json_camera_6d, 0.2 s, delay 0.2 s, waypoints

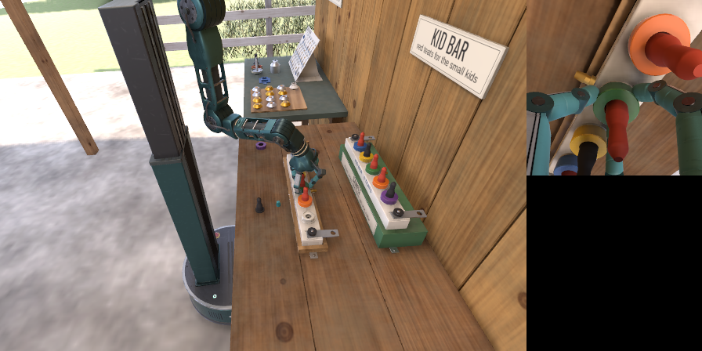R 145 36 1012, 6 77 64, -100 6 1, 42, tips 0 -27 151, 26 15 151, -26 15 151. Base. Camera 747, -5 -77 -64
{"arm": {"position": [0.145, 0.036, 1.012], "rotation": [0.033, 0.636, -0.771, -0.998, 0.064, 0.010], "gripper": 0.042, "thumb": [0.000, -0.027, 0.151], "index": [0.026, 0.015, 0.151], "middle": [-0.026, 0.015, 0.151]}, "base": [0.000, 0.000, 0.000]}

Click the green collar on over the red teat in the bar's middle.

{"arm": {"position": [0.145, 0.047, 1.022], "rotation": [0.042, 0.637, -0.769, -0.998, 0.065, -0.001], "gripper": 0.026, "thumb": [0.000, 0.010, 0.128], "index": [-0.019, -0.011, 0.115], "middle": [0.020, -0.011, 0.114]}, "base": [0.000, 0.000, 0.001]}
